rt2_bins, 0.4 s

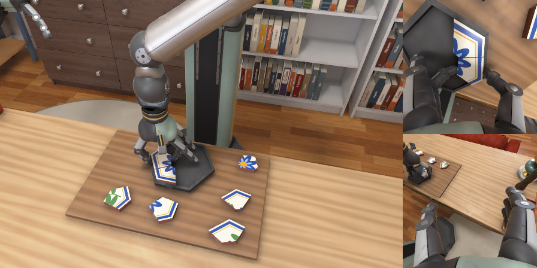R 460 -330 270, 61 46 -64, 60 -80 0, 126, tips 0 -75 145, 23 74 147, 0 74 147, -23 74 147. L 528 108 46, 0 1 -100, 51 -86 -1, 47, tips 0 34 145, 23 -87 141, 0 -31 147, -23 -87 141. Base. Camera 1019 418 693, -66 -27 -70, -37 93 0

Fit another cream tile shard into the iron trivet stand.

0 128 128 128 128 128 128 0 128 128 128 128 128 128 128 128 128 128 128 128 128 128 133 128 128 128 142 128 133 128 128 126 126 128 123 128 128 126 126 128 128 128
